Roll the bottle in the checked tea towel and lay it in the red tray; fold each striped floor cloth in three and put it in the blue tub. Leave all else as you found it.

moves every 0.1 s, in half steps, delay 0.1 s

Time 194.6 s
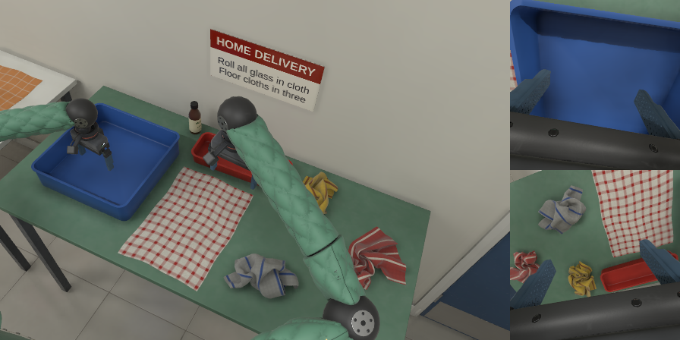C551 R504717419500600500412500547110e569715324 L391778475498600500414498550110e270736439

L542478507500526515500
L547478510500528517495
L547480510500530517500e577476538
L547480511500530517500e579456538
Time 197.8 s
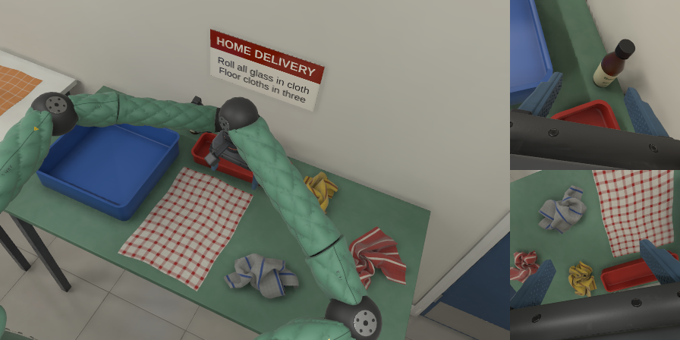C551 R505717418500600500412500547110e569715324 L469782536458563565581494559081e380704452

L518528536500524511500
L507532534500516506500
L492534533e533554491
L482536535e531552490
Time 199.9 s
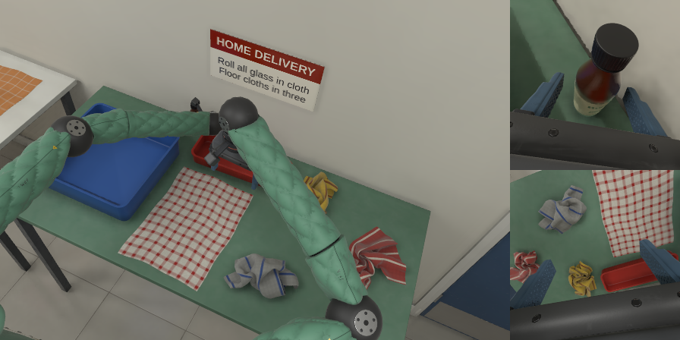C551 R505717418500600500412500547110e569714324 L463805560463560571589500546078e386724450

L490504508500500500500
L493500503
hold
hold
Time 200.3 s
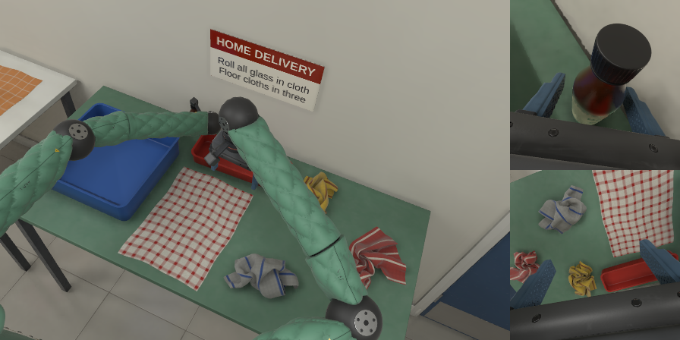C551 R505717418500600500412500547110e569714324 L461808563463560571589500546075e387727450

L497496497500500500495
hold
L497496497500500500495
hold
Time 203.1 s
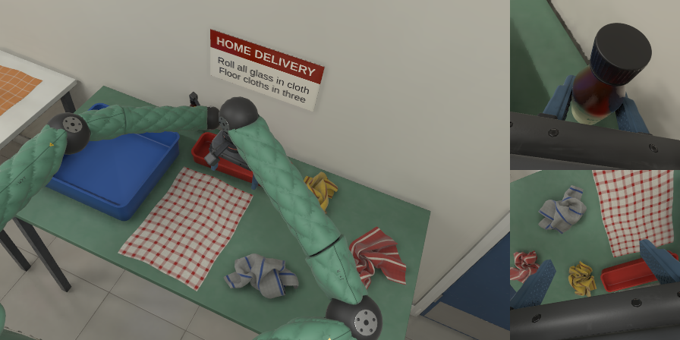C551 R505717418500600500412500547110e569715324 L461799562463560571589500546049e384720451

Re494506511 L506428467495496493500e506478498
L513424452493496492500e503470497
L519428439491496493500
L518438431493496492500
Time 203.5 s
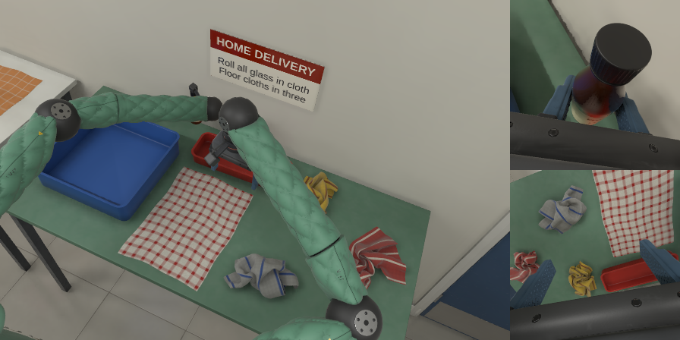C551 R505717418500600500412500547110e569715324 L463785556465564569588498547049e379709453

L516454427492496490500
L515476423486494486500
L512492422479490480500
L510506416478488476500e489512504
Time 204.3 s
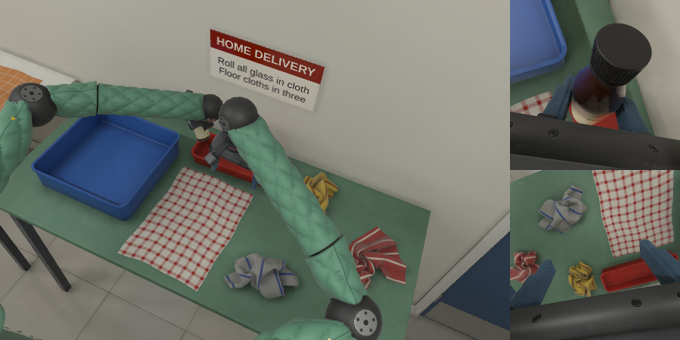C551 R505717418500600500412500547110e569715324 L470777522477585548581490558049e364700455

L503510393475488475500e471526507
L503508393475488475500e469534508
R497496499 L502508396475490475500e464536508
L500510401475490475500e466540507
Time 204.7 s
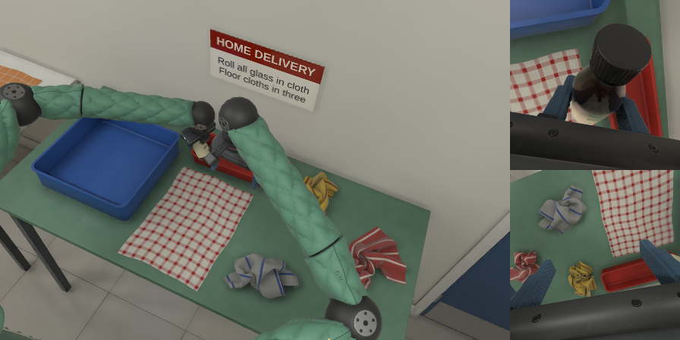C551 R505717418500600500412500547110e569715324 L471779500490595530573486567049e353703457

L498510402475488473500e462546506
L496510403475488473500e459548505
L495512405475488473500e458546503
L494516403475488475500e462550502
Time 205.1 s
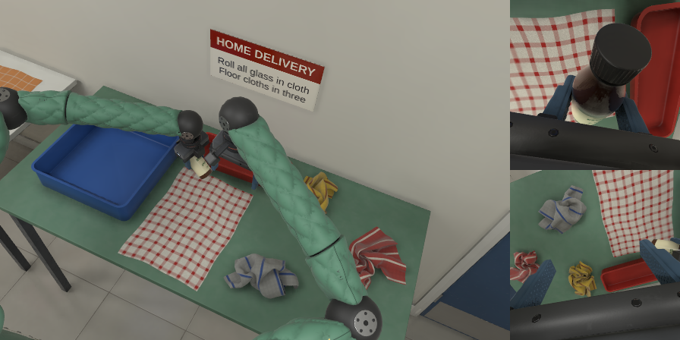C551 R505717418500600500412500547110e569715324 L471782480506599513565486575049e342709459

L494522403475490475500e460556501
L493526402475490473500e454560499
L492532402475490473500e455566496
L490536405475488473500e457572493
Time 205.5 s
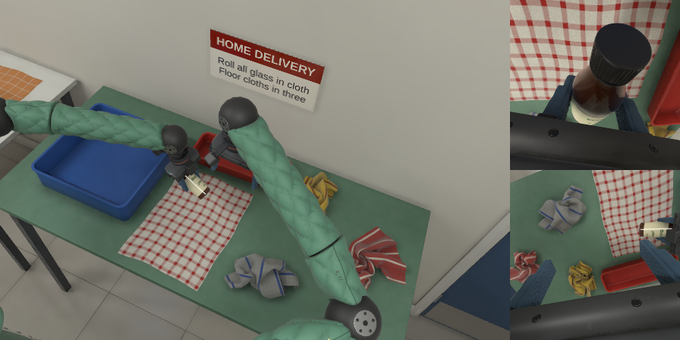C551 R505717418500600500412500547110e569715324 L470787460523597497556489582049e331718459

L491538411475488475500e456572492
L491540422475490475500e457574489
L492542430475490473500e458572486
L493540449478490476500
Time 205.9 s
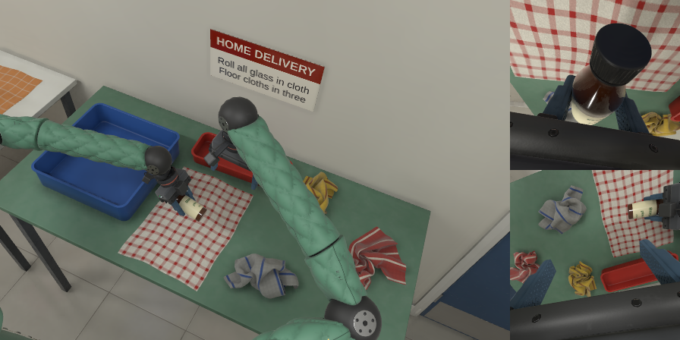C551 R505717418500600500412500547110e569715324 L468795441541590483548494588049e320732457

L492544462482492481500
L492552473489494487500
L493558481
L494554490
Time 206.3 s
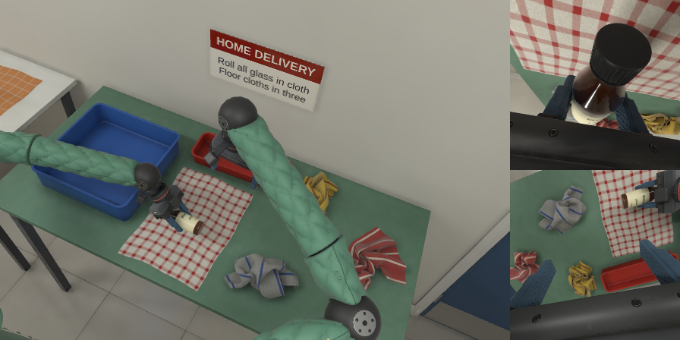C551 R505717418500600500412500547110e569715324 L467806433554580475542500591049e312743454

L495548493e511526496
L498532494e512518497
L499520496e510516498
L497512497e510516498
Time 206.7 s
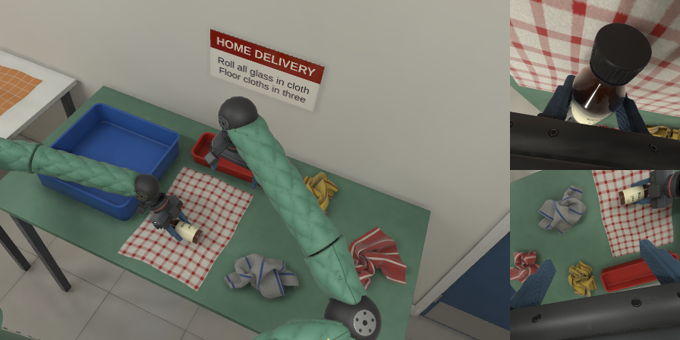C551 R505717419500600500412500547110e569715324 L467816431555580475542500591049e312748453

L497502499e511508500
hold
L499496498
hold
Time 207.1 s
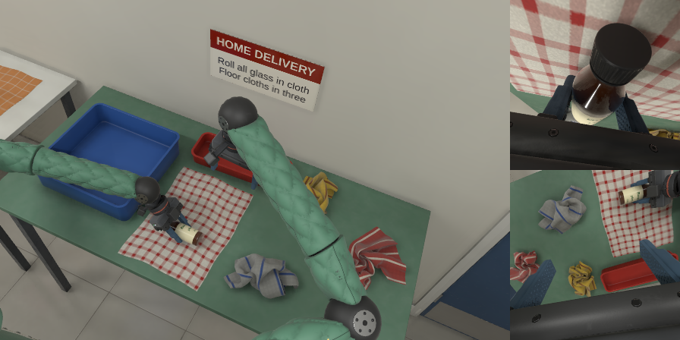C551 R505717418500600500412500547110e569715324 L466819431554580475542500591049e312749453

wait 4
L500496500
hold
hold
hold
L499496496
L499498496
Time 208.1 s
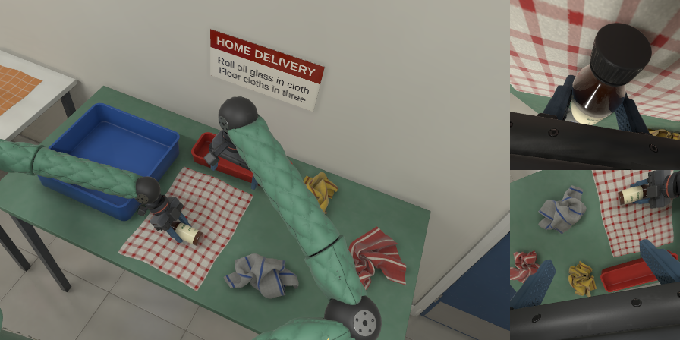C551 R505717418500600500412500547110e569715324 L467819431554580475542500591049e313749453

L499502498
L497504499
L497504499
hold
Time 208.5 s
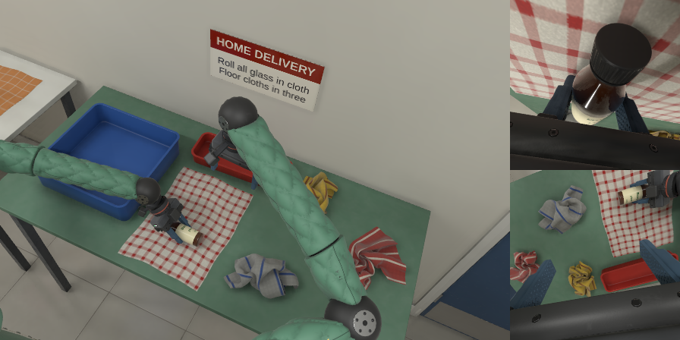C551 R505717418500600500412500547110e569715324 L466820431554580475542500591049e313750453

L499498498
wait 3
L499498496500500500514
L499498496500500500504
hold
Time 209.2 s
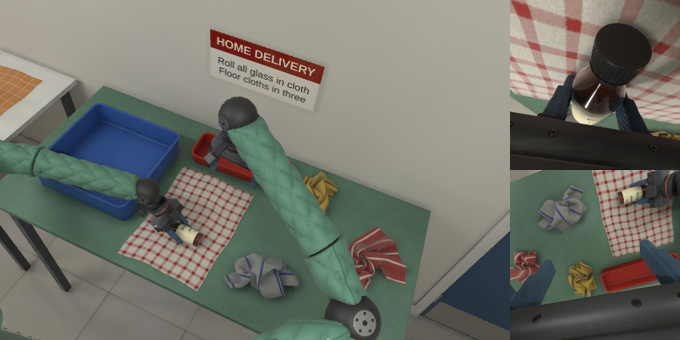C551 R505717418500600500412500547110e569715324 L467820431555580475542500591049e313751453

L499498498500500500495
L499498498500500500496
hold
L499496498500500500508
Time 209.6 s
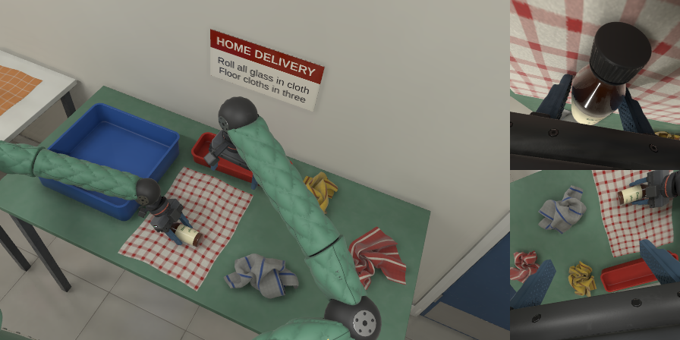C551 R505717418500600500412500547110e569715324 L467821431555580475542500591058e313751453

hold
hold
hold
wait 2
R497504497500496500500e499500503 L497492499
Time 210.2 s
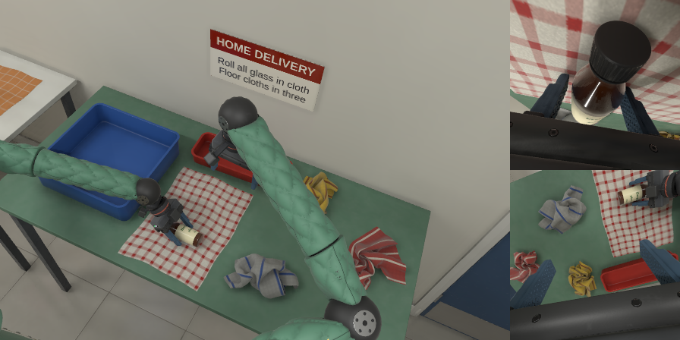C551 R505717418500600500412500547110e569715324 L467820431555580475542500591066e313751453

R495512493500492500493e502494495 L497484499
R494524490500484500500e506490487 L499468498
R490538487500478500487e508490482 L499456498
R489548483502472499500e509478475 L499448498
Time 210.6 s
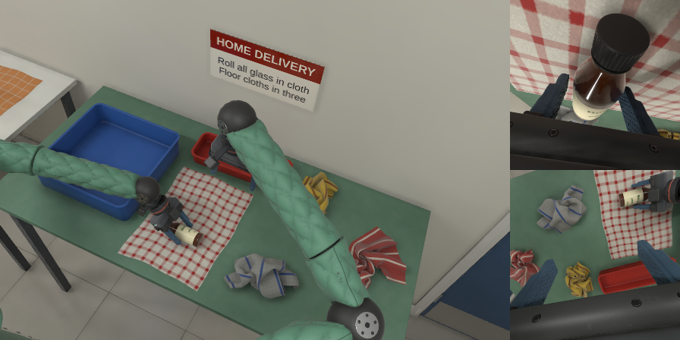C551 R504721418500600500409500541103e570713321 L467817431555580475542500591066e312749453

R486556482502468499493e512474470 L499446498
R484556481500466500500e506474478 L499448498
R482556481499466503494e505490485 L499454498
R481558479501466502500 L497466499501500502500
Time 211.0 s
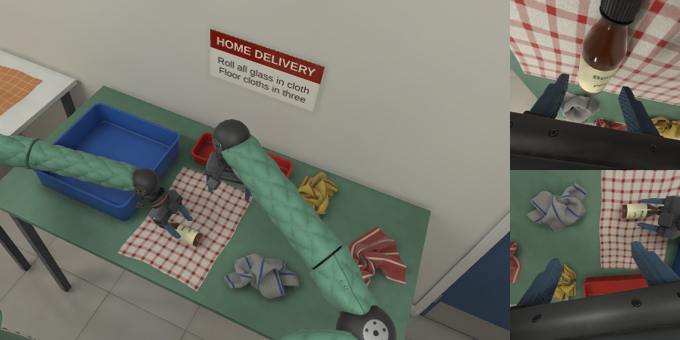C551 R502733414501600500402501519090e572707314 L467807431555580475542500591066e312744454

R483558479500466500493 L497474499501500504495
R481560479500466500500 L492482497504500509500
R479556478500468500494 L484488493506498515500
R476558477500466500500 L477490490507498517496
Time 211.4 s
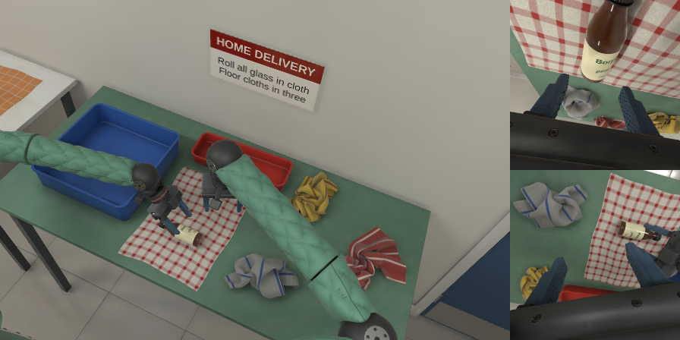C551 R498746410500600500400500494077e574711312 L466801431552582476542500591061e312740455

R474554478500466500494e501528502 L471488488507498517500
R472556477500466500500 L464488486507498517496
R472556477500466500493 L459490484507498517500e501474504
R472558477500466500500 L455494483507498517496e499474503
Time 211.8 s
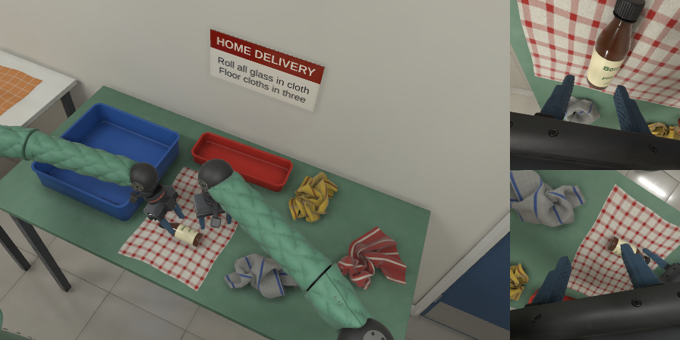C551 R493759406500600500405500469065e574717311 L460799429542589481540501592053e313735456

R472558477500466500494 L453494480507498517500
R470560478500466500500 L453496478507498517496
R470560479501466502494 L453494478507498517500
R470564479501468502500 L453494480507498517496
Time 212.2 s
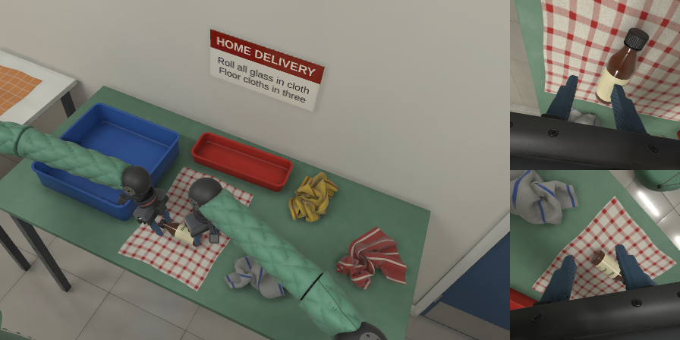C551 R487772401500600500416500446052e574723311 L451799425531594486538501592045e311729456

R470566479500468500493 L453498478507498517500
R469574482500468500500e492534514 L450506477507498519495
R467578483502470499494 L447516476507498519500e507486502
R465584482502470499500 L443530471508498520496e505494502
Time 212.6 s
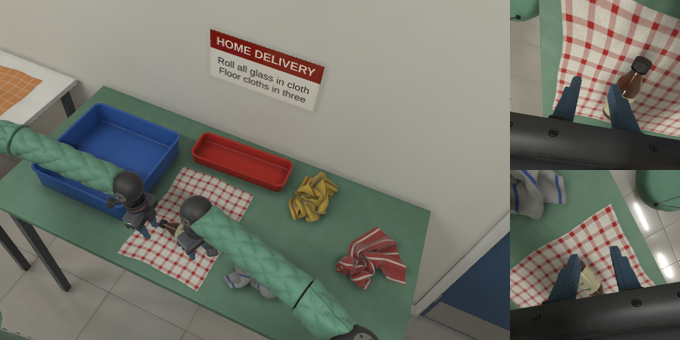C551 R481787398500600500432500427039e573731312 L440799421519598492537501593036e309726456

R464588484500472500493 L441542471508498520500
R470584488500472500500 L449548475507498519495
R477578490500472500500 L460550481507496519500
R487562494500482500500 L479544489505498513500
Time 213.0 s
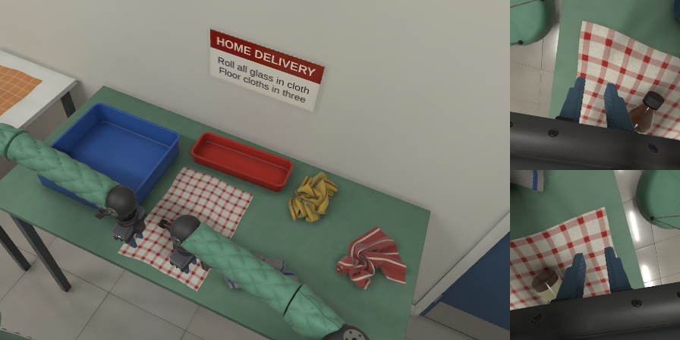C551 R474806395500600500449500414026e571740315 L429808416506600498535500594027e309726456

R497548497 L494540496
R499536498 L499534498
R499528496 L499528496
R499514498 L499518496
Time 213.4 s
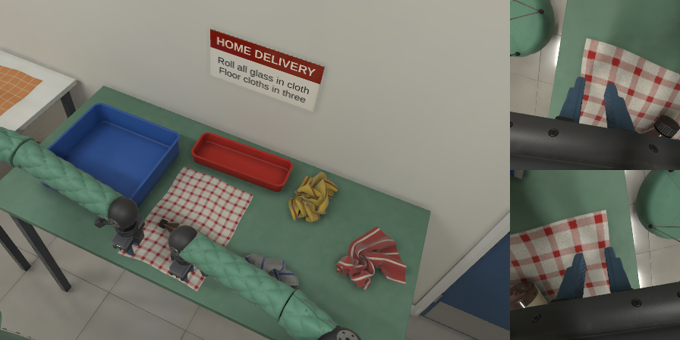C551 R473818394500600500456500410026e569746316 L426817415500600500534500594027e312730456

R499506498 L499510498
L500504500
hold
hold
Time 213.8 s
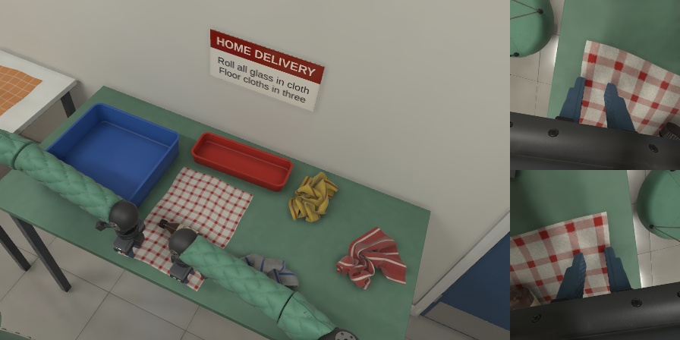C551 R472820394500600500456500410026e569748315 L426820414500600500534500594027e312732456

hold
hold
hold
R499496496
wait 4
R499500498 L499500498e505498502
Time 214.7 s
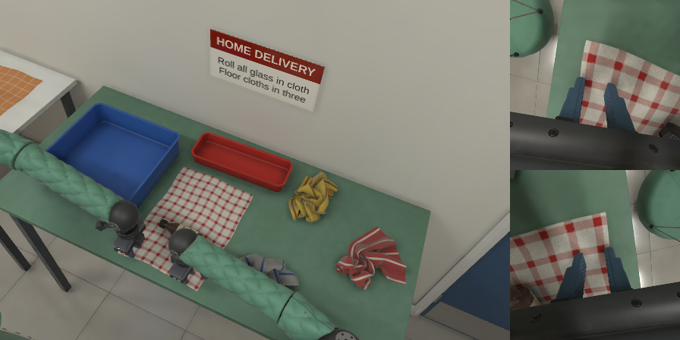C551 R472820394500600500456500410026e569748315 L426820415500600500534500594027e312732456

R500502500 L499504498
R500504500 L500504500
R498504501 L500504500
R498506501 L500504500
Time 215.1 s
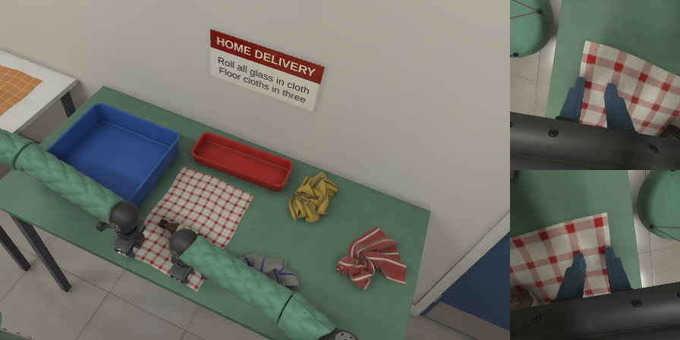C551 R473821394500600500456500410026e569748315 L426821415500600500534500594027e312732456

R500504500 L500504500
R499502498 L499502498
hold
hold
R500500500500498500496 L500500500500500500495
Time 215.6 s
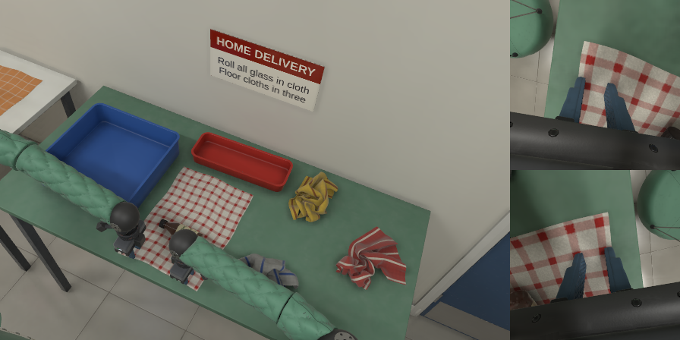C551 R473822394500600500456500410026e569749315 L427822415500600500534500594027e313733456

R501500502 L501500502
R501500502502500499495 L501500502500500500496
R501500502 L501500502
R501500502500500500496 L501500502500500500495
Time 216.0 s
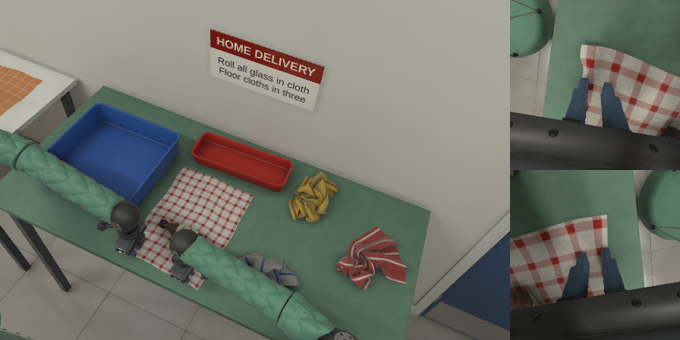C551 R473822395500600500456500410017e569749315 L427822416500600500534500594018e313733456

R501500504 L501500504
R501500504500500500496 L501500504502500499496
R501500504 L501500502
R501500502500500500497 L501500502500500500497
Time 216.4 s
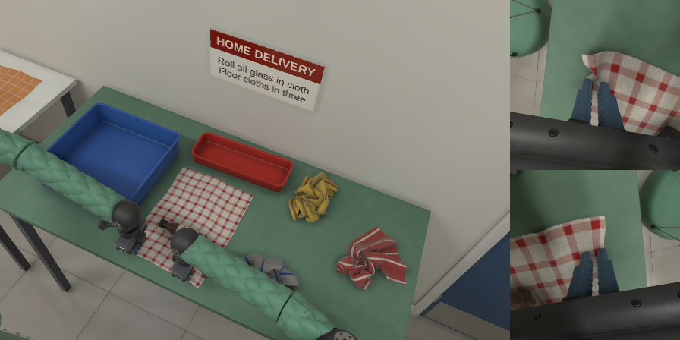C551 R473822396500600500456500410009e569749316 L427822416500600500534500594010e313733456

R501500502 L501500504
R501500502502500499497
R501500502 L501500502
L501500502502500499497
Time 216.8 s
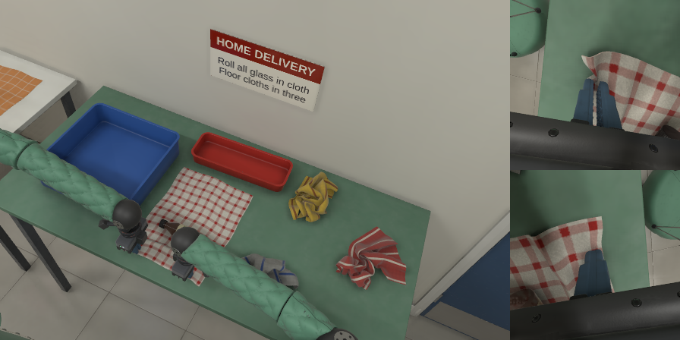C551 R474822396500600500456500410000e569749316 L428822417500600499534501594006e313733456

R500500500
Re500496504
hold
hold
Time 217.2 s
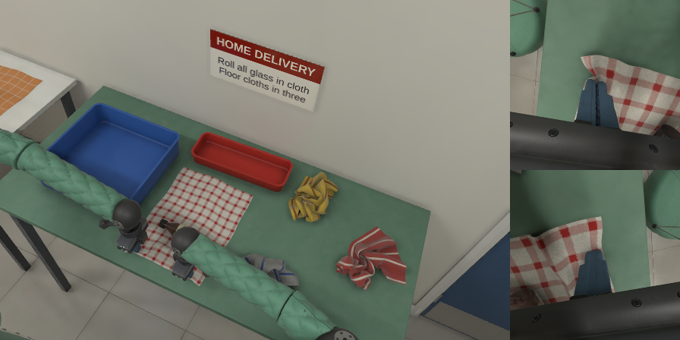C551 R474822397500600500456500410000e569748316 L428822417500600500534500594002e313733456

hold
hold
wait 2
R499500496
R497500493
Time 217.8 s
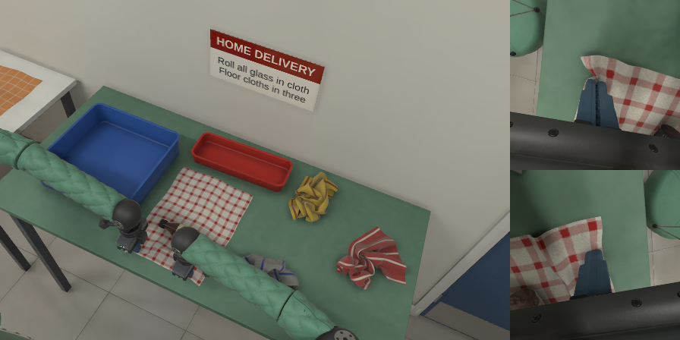C551 R474822397500600500456500410000e569748316 L428822417500600500534500594002e313732456

R493500488
R492500486
R492498484
R494498485
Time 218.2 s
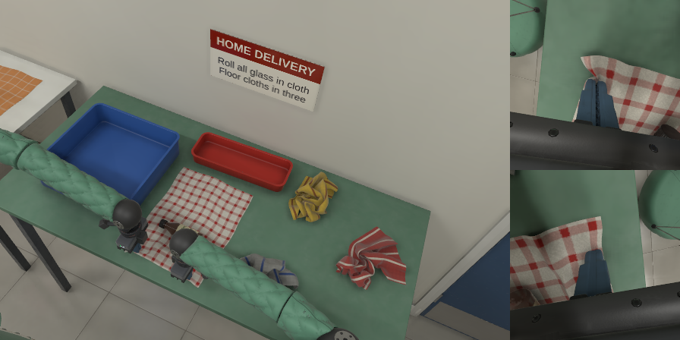C551 R473822395500600501456500410000e569748316 L428822417500600500534500594002e313732456

R495500487
R496498491
R495494493
R499490496500500500514
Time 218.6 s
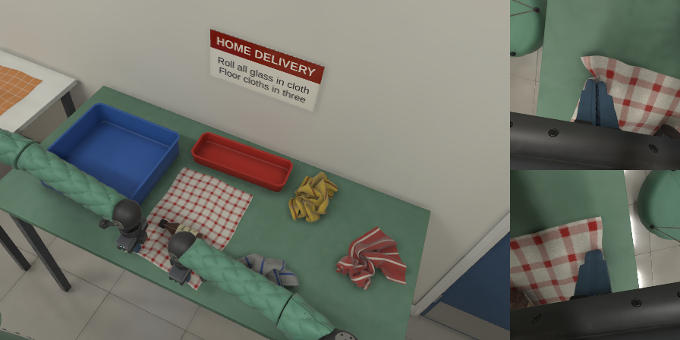C551 R472822393500600500456500410000e569748315 L428822417500600500534500594002e313732456

R500486500500500500510
R501486502500500500531
R503488507
R505492513500500500527
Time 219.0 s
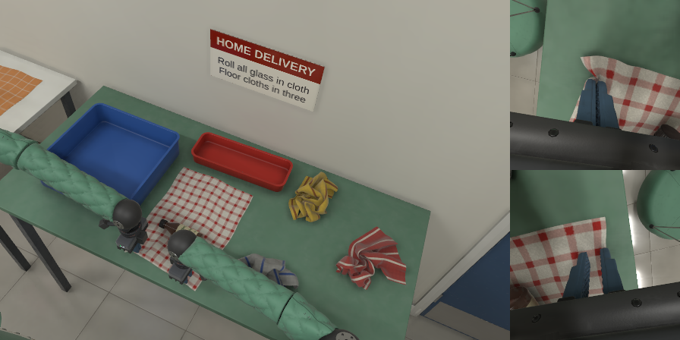C551 R472820393500600500456500410026e569747315 L428822417500600500534500594002e313732456

R505496513
R507496512
hold
hold
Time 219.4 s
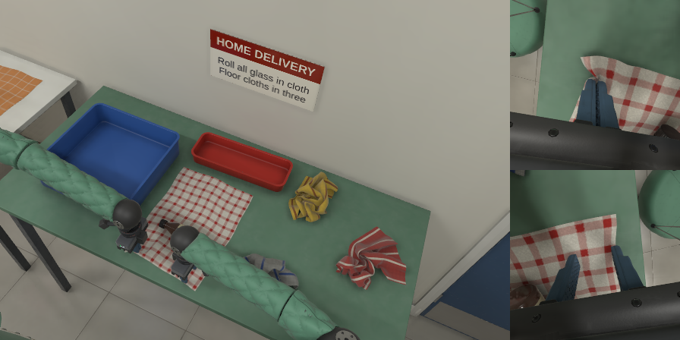C551 R474819396500600500456500410042e569747316 L428822417500600500534500594002e313732456

hold
R497502499
R497504499
R499508498
R499510498
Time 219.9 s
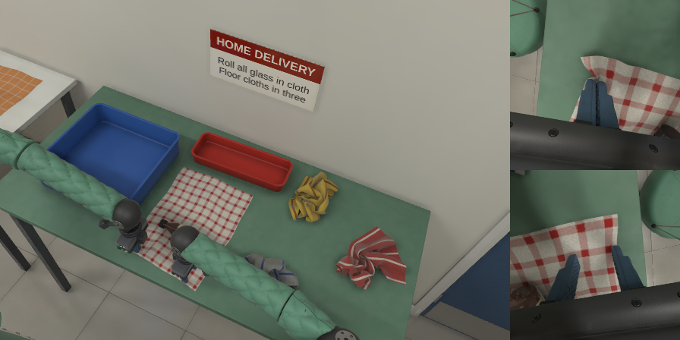C551 R473820396500600500456500410042e569747316 L428822417500600500534500594002e313732456

R499510498
R497506499
hold
hold
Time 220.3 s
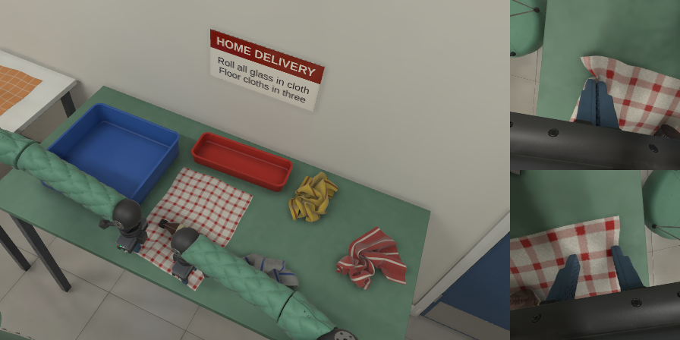C551 R474822396500600500456500410042e569748316 L428822417500600500534500594002e313732456

R499500498
hold
R499500498500500500495
hold
R500500500500500500497
hold
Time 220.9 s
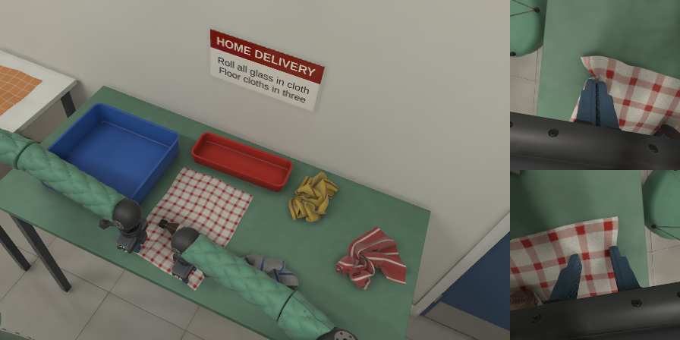C551 R474822396500600500456500410034e569748316 L428822417500600500534500594002e313732456

hold
R499500498502500499497
R500500500
R500500500500500500500
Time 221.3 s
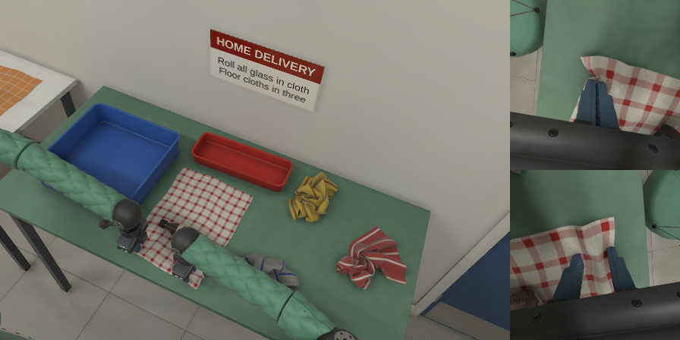C551 R474822396500600500456500410032e569748316 L428822417500600500534500594002e313732456

R500500500500500500495
hold
R500500500
hold
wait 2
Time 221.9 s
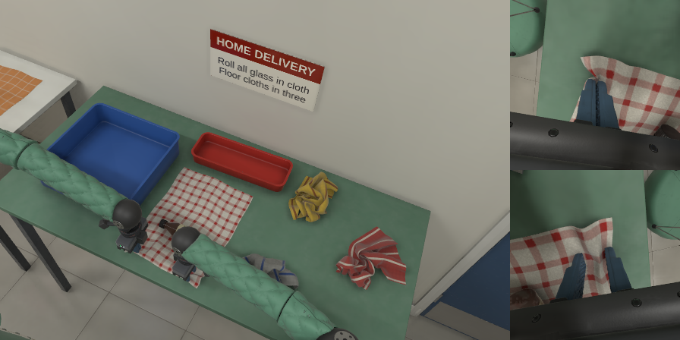C551 R474822397500600500456500410027e569748316 L428822417500600500534500594002e313732456

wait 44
R500500500500500500495
hold
R500500500500500500497
hold
hold
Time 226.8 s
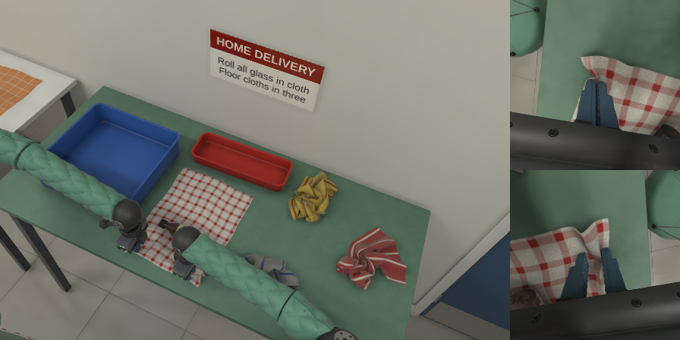C551 R474822397499600500457500410019e569748316 L428822417500600500534500594002e313732456

R498500501502500499497
hold
R500500500
hold
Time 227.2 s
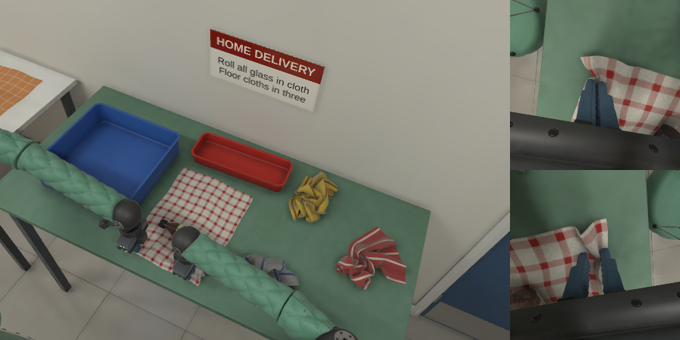C551 R474822397500600500457500410016e569748316 L428822417500600500534500594002e313732456

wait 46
R499500498500500500495
R500500500
hold
R500500500500500500497
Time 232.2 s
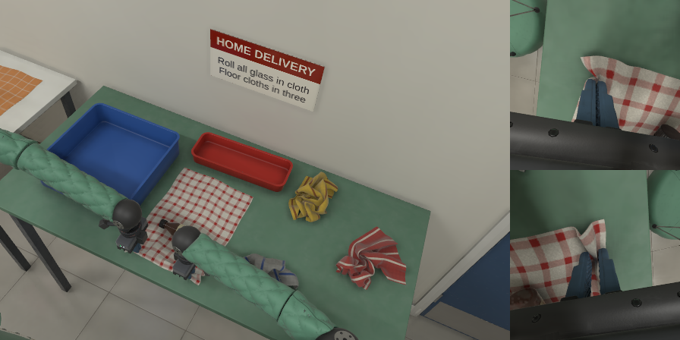C551 R474822397499600500457500410011e569748316 L428822417500600500534500594002e313732456

hold
R500500500500502500504
R500500500500502500497
hold
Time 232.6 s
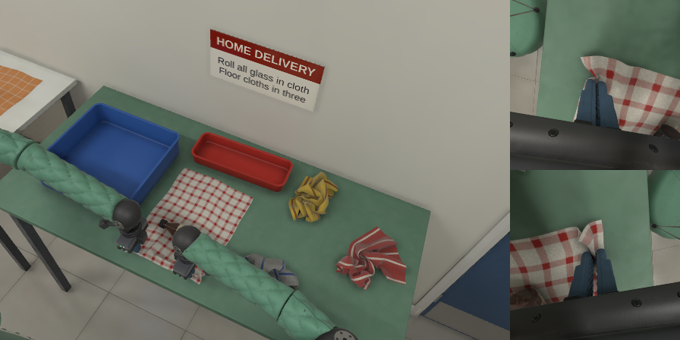C551 R474822398499600500456500410006e569748316 L428822417500600500534500594002e313732456

R500500500
hold
R500500500502500499505
hold
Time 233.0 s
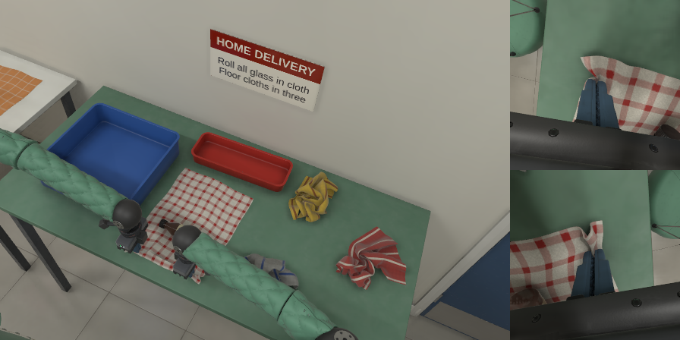C551 R474822398499600500456500410002e569748316 L428822417500600500534500594002e313732456

hold
hold
R499500498500500500497
hold
R500500500
